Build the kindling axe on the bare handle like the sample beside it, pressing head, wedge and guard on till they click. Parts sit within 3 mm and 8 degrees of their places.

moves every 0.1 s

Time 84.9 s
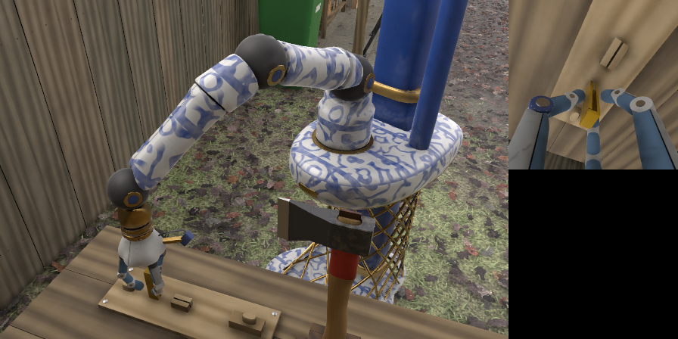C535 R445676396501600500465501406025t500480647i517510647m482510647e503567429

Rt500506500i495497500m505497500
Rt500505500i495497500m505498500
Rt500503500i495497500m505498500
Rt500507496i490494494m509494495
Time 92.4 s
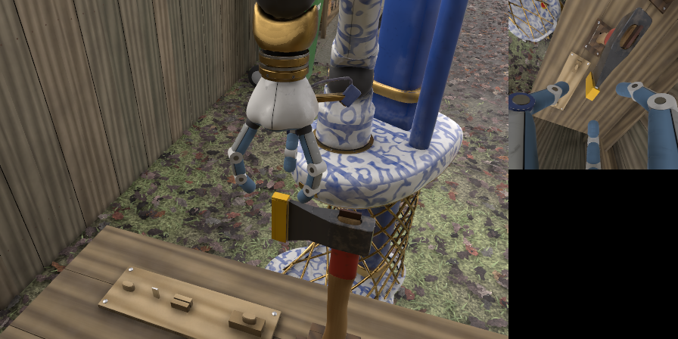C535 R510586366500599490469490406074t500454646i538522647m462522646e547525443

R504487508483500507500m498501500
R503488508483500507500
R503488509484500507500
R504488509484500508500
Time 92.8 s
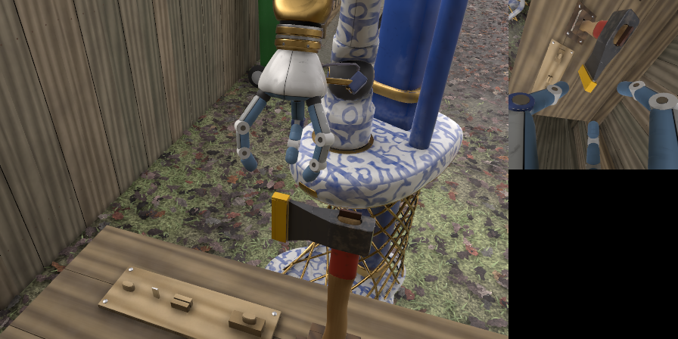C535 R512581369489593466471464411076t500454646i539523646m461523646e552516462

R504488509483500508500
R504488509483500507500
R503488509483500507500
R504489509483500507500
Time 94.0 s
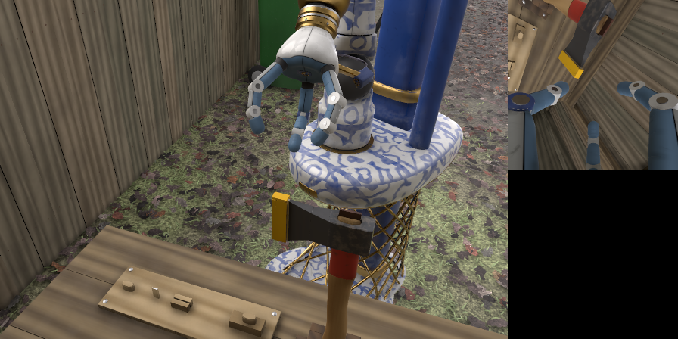C535 R514573373476572434480430431076t500454646i539523646m461523646e555513490

hold
hold
hold
hold
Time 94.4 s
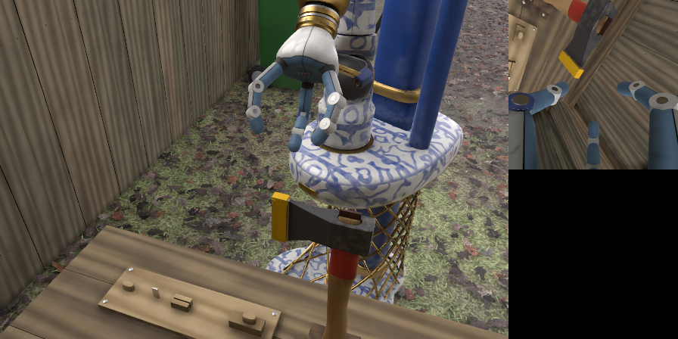C535 R514573373476572435480430431076t500454646i539523646m461523646e555513490

done
